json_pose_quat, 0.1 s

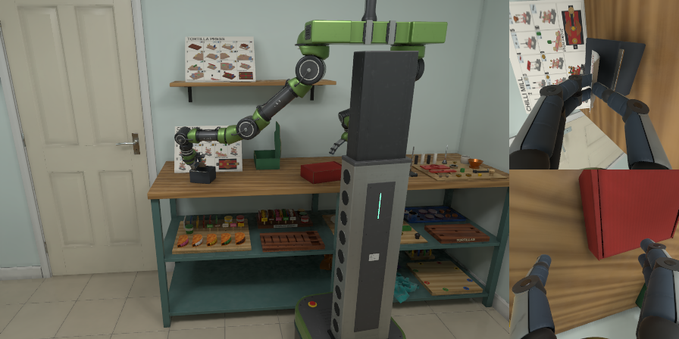R 520 -154 996, -7 37 -93, -14 92 37, 126, tips 0 -73 146, 12 72 147, -12 72 147. L 502 705 1007, 76 -36 -55, -49 23 -84, 0, tips 0 4 142, 12 -7 146, -12 -6 146. Base. Camera -1371 764 1542, 94 -19 -30, -20 -98 -1
{"right": {"position": [0.520, -0.154, 0.996], "rotation": [0.023, 0.073, -0.979, -0.188], "gripper": 0.126, "thumb": [0.000, -0.073, 0.146], "index": [0.012, 0.072, 0.147], "middle": [-0.012, 0.072, 0.147]}, "left": {"position": [0.502, 0.705, 1.007], "rotation": [0.256, -0.471, 0.742, -0.402], "gripper": 0.000, "thumb": [0.000, 0.004, 0.142], "index": [0.012, -0.007, 0.146], "middle": [-0.012, -0.006, 0.146]}, "base": [0.000, 0.000, 0.000]}

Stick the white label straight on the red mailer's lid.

{"left": {"position": [0.502, 0.689, 1.051], "rotation": [0.256, -0.474, 0.740, -0.402], "thumb": [0.000, -0.018, 0.128], "index": [0.012, 0.016, 0.133], "middle": [-0.012, 0.018, 0.132]}}
